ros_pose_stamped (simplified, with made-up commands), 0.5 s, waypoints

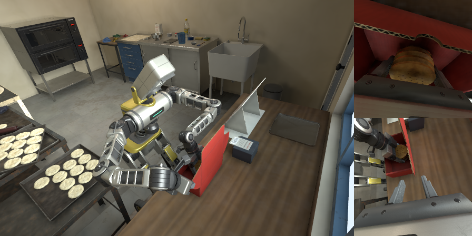R 511 -268 225, -2 61 -79, 100 3 0, 43. L 441 -50 40, 40 2 -91, -4 100 1, 91. Base. Camera 817 -629 865, -54 61 -57, 78 61 -9
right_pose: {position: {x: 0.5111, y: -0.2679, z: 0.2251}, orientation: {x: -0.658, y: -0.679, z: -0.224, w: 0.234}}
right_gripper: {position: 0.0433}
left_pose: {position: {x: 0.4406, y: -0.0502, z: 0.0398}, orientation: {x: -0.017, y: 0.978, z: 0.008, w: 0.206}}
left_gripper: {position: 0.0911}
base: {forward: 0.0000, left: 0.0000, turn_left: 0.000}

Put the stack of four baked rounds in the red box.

right_pose: {position: {x: 0.5110, y: -0.2678, z: 0.2250}, orientation: {x: -0.658, y: -0.679, z: -0.224, w: 0.234}}
left_pose: {position: {x: 0.4399, y: -0.0502, z: 0.0173}, orientation: {x: -0.017, y: 0.978, z: 0.007, w: 0.207}}
left_gripper: {position: 0.1100}
